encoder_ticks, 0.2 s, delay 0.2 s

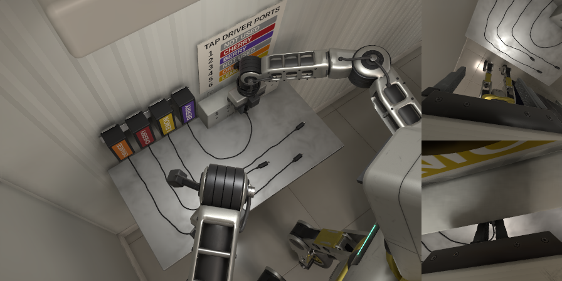R joints 97 31 -111 69 -78 77 -128, 551 -212 57, -1 0 -100, -29 -96 0, 14. L joints 138 38 -107 101 -51 98 -120, 373 152 326, 0 0 -100, 0 -100 0, 110. Torso joints 429. Base. Camera 314 254 967, 25 -31 -92, -78 -63 0
3154,2400,787,2834,1165,2921,595,14,3621,2479,835,3194,1469,3160,683,110,429,0,0,2048

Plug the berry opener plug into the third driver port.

3145,2382,792,2784,1166,2922,568,0,3618,2477,835,3189,1468,3160,681,110,429,0,0,2048
